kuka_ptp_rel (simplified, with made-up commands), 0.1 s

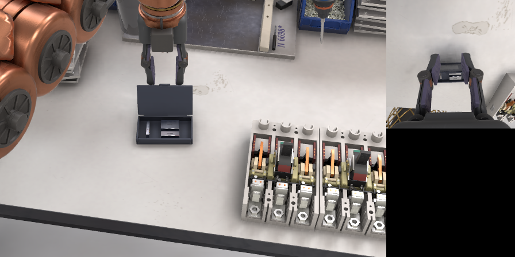R joints -50 24 10 4 -5 30 -24, 642 416 72, 4 5 -100, 81 -58 0, 34. Torso joints 548. Camera 276 -159 675, 40 55 -73, 81 -59 1

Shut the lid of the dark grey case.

PTP_REL {A1 0.14, A2 -0.94, A3 0.20, A4 1.40, A5 -1.12, A6 -0.99, A7 0.23}
